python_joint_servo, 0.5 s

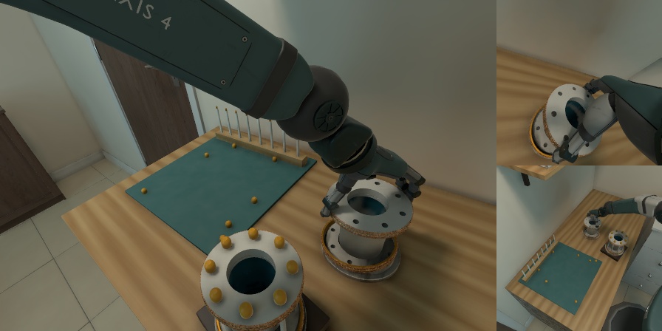R joints 20 46 83 14 8, 712 -216 116, 4 7 -100, 90 -44 0, 96, tips 15 -23 117, 21 115 118, 4 114 121. Torso joints 619. Base. Camera 403 -362 425, 44 70 -57, 79 -61 -13
arm.servo_j([0.348, 0.799, 1.441, 0.251, 0.134])
arm.gripper.move(0.096)
arm.move_thumb(0.015, -0.023, 0.117)
arm.move_index(0.021, 0.115, 0.118)
arm.move_middle(0.004, 0.114, 0.121)
torso.move(0.619)
base.move(0.000, 0.000, 0.000)

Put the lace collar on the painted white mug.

arm.servo_j([0.348, 0.803, 1.439, 0.250, 0.134])
arm.move_thumb(0.015, -0.014, 0.121)
arm.move_index(0.020, 0.109, 0.121)
arm.move_middle(0.005, 0.109, 0.122)
